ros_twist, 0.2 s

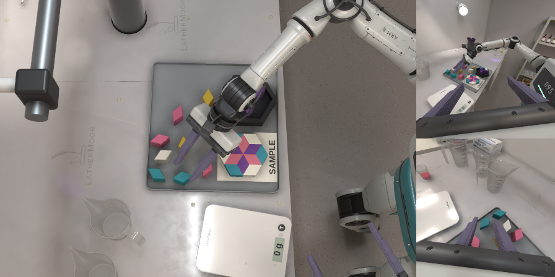R 651 -152 980, 50 40 -77, 62 -78 0, 46. L 345 97 1184, 23 -90 -36, -88 -35 33, 128. Camera 635 259 2414, -3 -32 -95, -100 8 0

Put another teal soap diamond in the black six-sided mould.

right_twist: {linear: {x: 0.045, y: 0.047, z: -0.037}, angular: {x: 0.01, y: -0.01, z: -0.06}}
right_gripper: {position: 0.046}
left_twist: {linear: {x: 0.000, y: 0.000, z: 0.000}, angular: {x: 0.00, y: 0.00, z: 0.00}}
left_gripper: {position: 0.128}
